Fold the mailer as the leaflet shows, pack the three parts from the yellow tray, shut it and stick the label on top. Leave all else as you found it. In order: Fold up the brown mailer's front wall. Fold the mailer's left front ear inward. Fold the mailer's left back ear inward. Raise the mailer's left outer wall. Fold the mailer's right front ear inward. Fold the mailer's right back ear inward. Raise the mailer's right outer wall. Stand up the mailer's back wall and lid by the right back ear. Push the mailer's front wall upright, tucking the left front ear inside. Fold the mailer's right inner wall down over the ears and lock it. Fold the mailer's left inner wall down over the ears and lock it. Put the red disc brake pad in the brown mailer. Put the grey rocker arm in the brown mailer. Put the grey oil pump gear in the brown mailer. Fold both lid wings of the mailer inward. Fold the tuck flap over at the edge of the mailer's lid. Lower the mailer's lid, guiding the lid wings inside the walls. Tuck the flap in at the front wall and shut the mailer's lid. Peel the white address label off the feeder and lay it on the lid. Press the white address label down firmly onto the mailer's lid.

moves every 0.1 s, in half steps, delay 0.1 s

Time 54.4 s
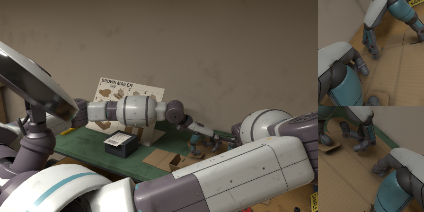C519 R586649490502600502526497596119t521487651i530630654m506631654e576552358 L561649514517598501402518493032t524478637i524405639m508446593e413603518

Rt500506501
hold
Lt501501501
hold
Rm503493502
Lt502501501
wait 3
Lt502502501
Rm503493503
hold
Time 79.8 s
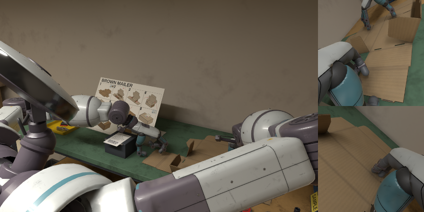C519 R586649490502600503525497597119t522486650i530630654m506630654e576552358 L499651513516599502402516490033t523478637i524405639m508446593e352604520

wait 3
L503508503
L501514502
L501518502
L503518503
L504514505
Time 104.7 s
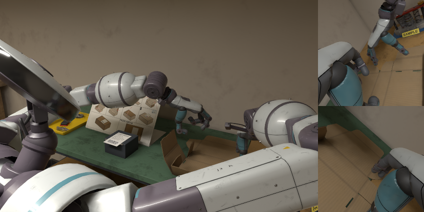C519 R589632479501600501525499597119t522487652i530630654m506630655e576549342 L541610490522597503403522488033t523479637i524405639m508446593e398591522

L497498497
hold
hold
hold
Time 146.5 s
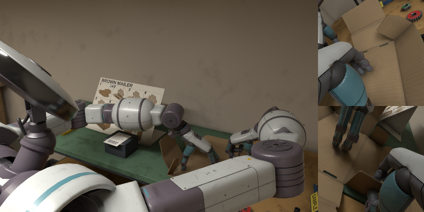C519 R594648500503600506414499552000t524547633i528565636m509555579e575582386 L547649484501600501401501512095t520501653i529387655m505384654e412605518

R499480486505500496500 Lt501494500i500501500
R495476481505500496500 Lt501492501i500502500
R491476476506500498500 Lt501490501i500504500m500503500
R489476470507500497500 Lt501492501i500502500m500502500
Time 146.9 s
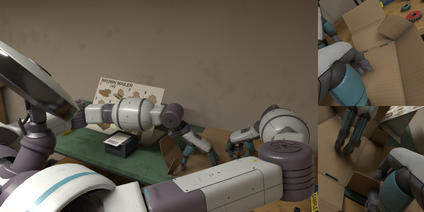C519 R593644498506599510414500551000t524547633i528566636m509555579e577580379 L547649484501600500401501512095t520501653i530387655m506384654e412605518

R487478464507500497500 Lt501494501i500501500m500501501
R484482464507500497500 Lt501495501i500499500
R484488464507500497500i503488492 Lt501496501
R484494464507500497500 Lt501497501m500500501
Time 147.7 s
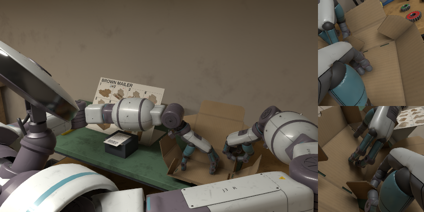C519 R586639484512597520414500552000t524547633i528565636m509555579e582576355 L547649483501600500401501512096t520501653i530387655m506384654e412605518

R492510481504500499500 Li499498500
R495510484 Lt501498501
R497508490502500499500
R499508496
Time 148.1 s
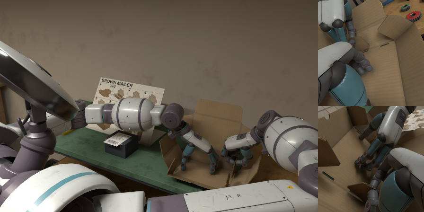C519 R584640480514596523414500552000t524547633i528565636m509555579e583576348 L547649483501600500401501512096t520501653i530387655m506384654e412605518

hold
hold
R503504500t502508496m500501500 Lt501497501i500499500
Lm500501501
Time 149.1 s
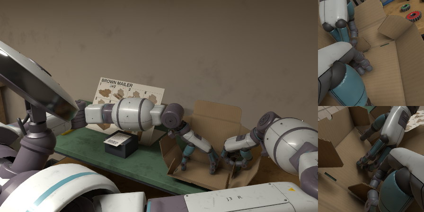C519 R584641479514596524414500552000t524547633i528565636m509556579e583577347 L547649483501600500401501512097t520501653i530384655m506384654e412605518

L497538505t502502499i500500499
L497518505
L497496503t502501500i500501500m499502501
L497478493500492497500t500496500i500504500m499507501
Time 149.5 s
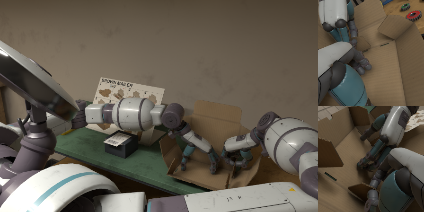C519 R584641479514596524414500552000t524547633i528565636m509556579e583577347 L547649483501600501401500512099t521502653i530381654m506383654e412605518

L495464478502484493500t500492500i500508500m500511500
L490464459506472485500t500489500i500510500m500511500
L488470443508464481500t500489500i500510500m500511500
L487474433508460478500t500489500i500510500m500511500e504498499
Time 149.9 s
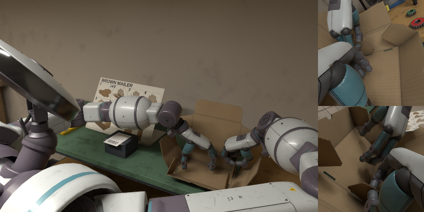C519 R584640479514596524414500552000t524546632i528565635m509556579e583576347 L546643480506600503400506501083t522495653i530389654m506393654e410603519

L489474432510458477500t500489500i500510500m500505500e521502494
L489476432510456477500t500490500i500506500m500505500e537510488
L487478433510456477500t500497500i500505500e555512482
L482486440510456477500t500498500i500505500e564514477
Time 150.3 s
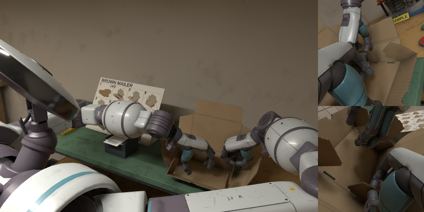C519 R584640479514596524414500552000t524546632i528565635m509556579e583576347 L544637466521597513407524472059t522481653i530401654m506403655e414604518

L475494450511456478500t500496500m500502500
L461512467508462481500t501482498i500511499m500507499
L449528482507468484500t499499500i500501500m500501500
L443540497507474489500m500498500e504532492
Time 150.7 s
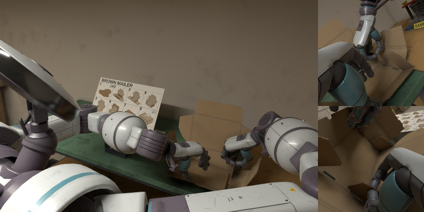C519 R584640479514596524414500552000t524546632i528565635m509556579e583576347 L538635456531591526425541448045t522474653i530408654m506408654e424609513

L447544507507476492500t499508501e495530497
L459542516505480493500e489528499
L474540521503486495500i500499500e484526500
L495532532502492499500e481512505
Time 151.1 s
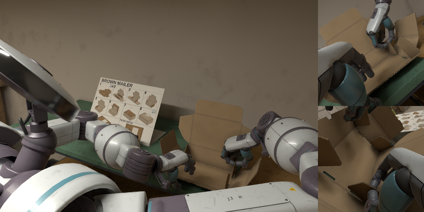C519 R584640479514596524414500552000t524546632i528565635m509556579e583576347 L528642457534587535439549437051t521478653i530407654m506406654e423616513

L512522537
L520498538495498507500
L523482538489500514500
L528476547482500519500e490470510
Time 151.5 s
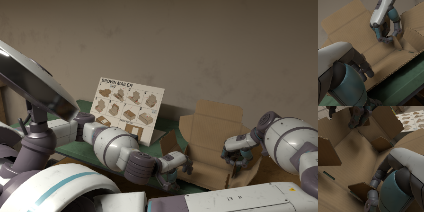C519 R584640479514596524414500552000t524546632i528565635m509556579e583576347 L528645463533588535441548435057t522483654i530406654m506406654e420617514

L529468551478500520500t498487499
L528470547478500520500t498488499
L524480540480500516500t500493499
L522490534484502513500
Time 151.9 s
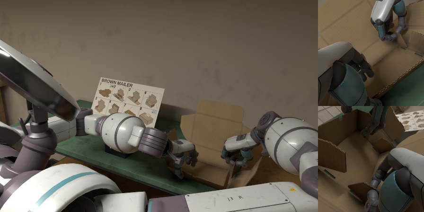C519 R584640479514596524414500552000t524546632i528565635m509556579e583576347 L533640472519596522436528429052t521478653i530406654m506406654e419612515

L515494529489502509500e497488503
L509496518494500505500
hold
Lt501499500
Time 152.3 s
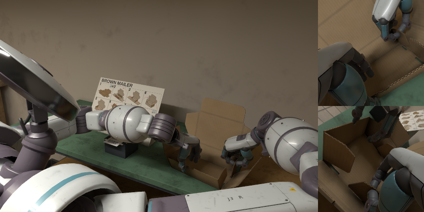C519 R584640479514596524414500552000t524546632i528565635m509556579e583576347 L536639477511599513434517427050t521476653i530406654m506406654e419610516

hold
Lt501500500
hold
L500498500t500500501
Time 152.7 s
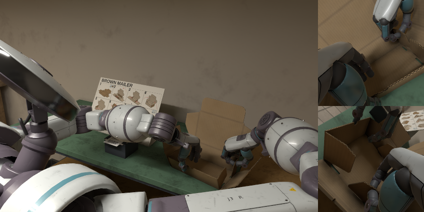C519 R584640479514596524414500552000t524546632i528565635m509556579e583576347 L536639477512598513434517427050t521476653i530406654m506406654e419610516

R500508500 L492486496t500500501
L484470493t500500501
R500510500 L483454501
Rt502509497 L487444516500502500500t501500500e486466508
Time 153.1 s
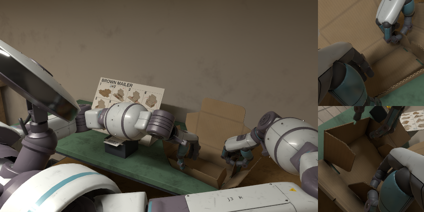C519 R584640479514596524414500552000t524546632i528565635m509556579e583576346 L534634476512598513434518427051t521477654i530406654m506406654e418608516

R501512502 L489446534497510500500t500501499
L490456554496518501500
L490468570493526501500
L492476576493528501500
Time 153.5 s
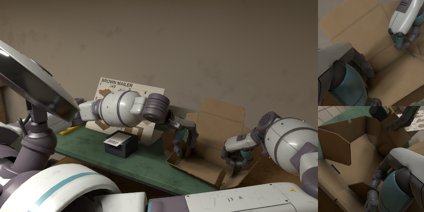C519 R584640479514596524414500552000t524546632i528564635m509556579e583576347 L531623484512599510427516433052t521478653i530406654m506406654e411603519

R501510502 L493490565493524501500
L496504547494518499500e455504508
L499522524
L500530510
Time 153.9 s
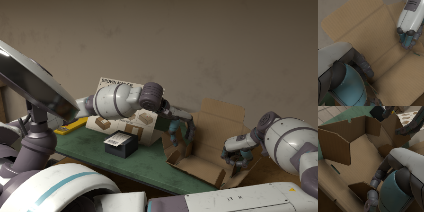C519 R584640479514596524414500552000t525546632i528564635m509556579e583576346 L530622496513599504418513445052t521478653i530406654m506406654e399603521

L501526502
L503512500
hold
hold
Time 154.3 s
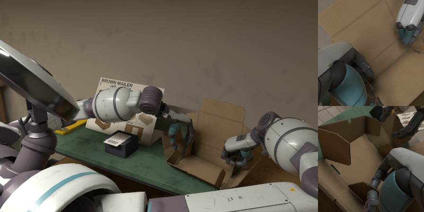C519 R584640479514596524414500552000t525546632i528564635m509556579e583576346 L530626496513599504418513445052t521478653i530406654m506406654e397606521

hold
hold
L501502502
L503502503
hold
L501502502
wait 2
L485502484
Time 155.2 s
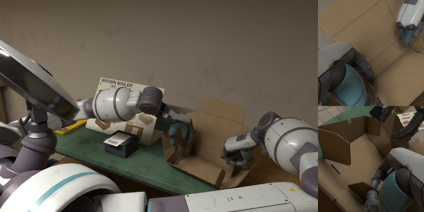C519 R584640479514596524414500552000t525546632i528564635m509556579e583576346 L530626496513599504418513445052t521478653i530406654m506406654e397606521

L472504469500502500500
L473512470
L483520483
L496522495498500501500
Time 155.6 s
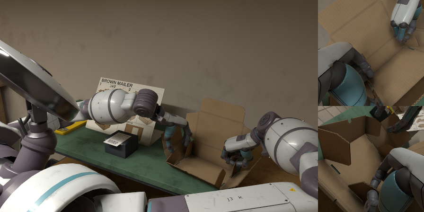C519 R584640479514596524414500552000t525546632i528564635m509556579e583576347 L525627491514599504417514446052t521478653i530406654m506406654e395607522

R501510502 L504518502e496500501
L508510507e500496500
L508504509
L511502514
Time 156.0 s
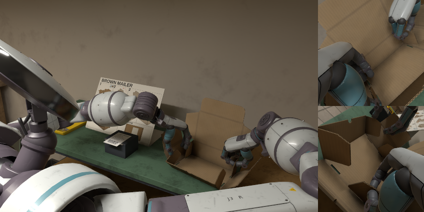C519 R584640479514596524414500552000t525546633i528564635m509556579e583576347 L525630491513599504417513445052t521479653i530406654m506406654e394608522

L515500519502500499500
L516502520
L516502520t500498500
L516504523
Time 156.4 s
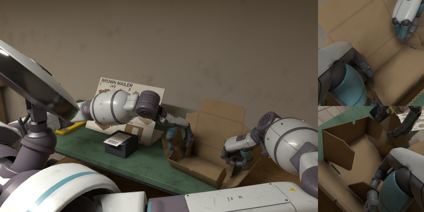C519 R584640479514596524414500552000t525546633i528564635m509556579e583576347 L528629495514599504417514446053t522479653i530406654m506406654e395608521

L516506523
L515506521
L515508519t500499501
L514508517
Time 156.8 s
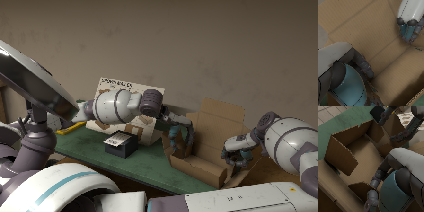C519 R584640479514596524414500552000t525546632i528564635m509556579e583576347 L531629499513599504417513445052t522478653i530406654m506406654e397608521

L512510518
L512512518t499499500
L514512517
L513512516e503500500
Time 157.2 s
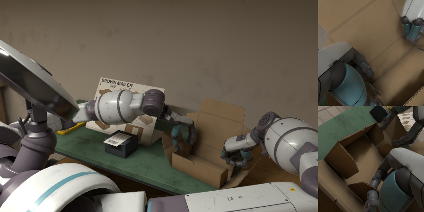C519 R584640479514596524414500552000t525546633i528564635m509556579e583576347 L533630502513599504417513445051t521477654i530406654m506406654e398609521

L514514514500500500500e503498500
L510514510494500505500
L506516508490500510500
L505516506489500512500t500500499
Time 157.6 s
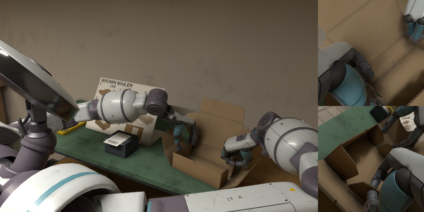C519 R584641479514596524414500552000t525546633i528564635m509556579e583576347 L535631504511599501417509445051t521477654i530406654m506406654e399608521

L505516506489500512500
L504516505t501501499
L503514503497500503500m500496502
Lt501500500m500494503
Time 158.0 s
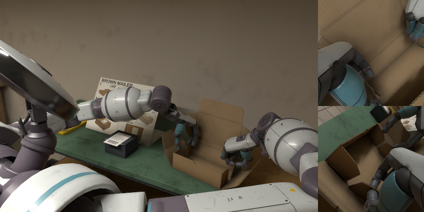C519 R584641479514596524414500552000t525546633i528564635m509556579e583576347 L535632504505600495417501445050t521478653i530406654m506410652e403607520

Lm500493503
Lt500500501
Lm499492503
Lm499491504
Rt502507498i502492495 Lm499491504
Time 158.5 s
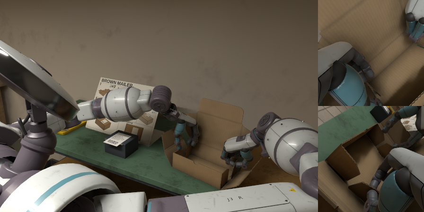C519 R584641479514596524414500552000t525546633i528564635m509556579e583576347 L535632504505600495417501445050t521478653i530406654m506409653e403607520

Rt501502499i501497498 Lm499490504
Rt500499500i499500500 Lm499489503
Ri499501500
Rt500499500 Lm499488503
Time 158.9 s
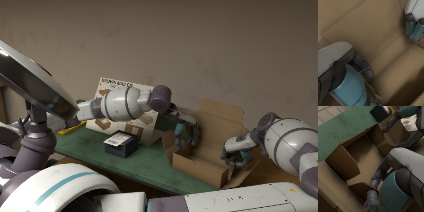C519 R584641479514596524414500552000t525545633i528565635m509556579e583577347 L535632504505600496417502445050t521478653i530406654m506409654e403607520

Rt500499500i500501500 Lm499487503
Rt500497500i500503500
Rt500492501i499510500m500499504 Lm500487503
Rt499490501i498513500m500498509 Lm500487504
